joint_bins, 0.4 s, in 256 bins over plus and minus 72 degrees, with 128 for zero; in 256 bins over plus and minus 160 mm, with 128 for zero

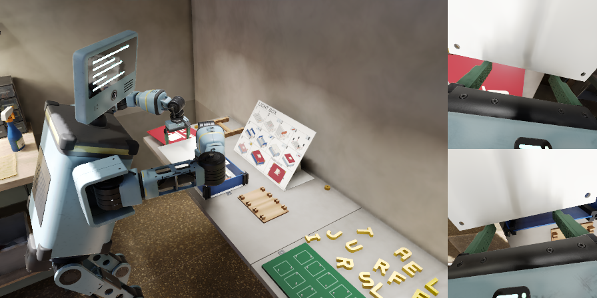R joints 113 15 -92 85 89 -92 159, 518 -47 966, 0 -7 -100, 100 0 0, 108. L joints 111 49 -90 98 -93 93 -41, 517 283 966, 0 7 -100, -100 0 0, 108. Torso joints 444. Base. Camera -103 -1154 1842, 46 73 -51, 85 -53 1

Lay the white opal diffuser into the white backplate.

128 135 128 117 127 128 111 250 128 108 128 107 127 128 127 251 128 128 128 128
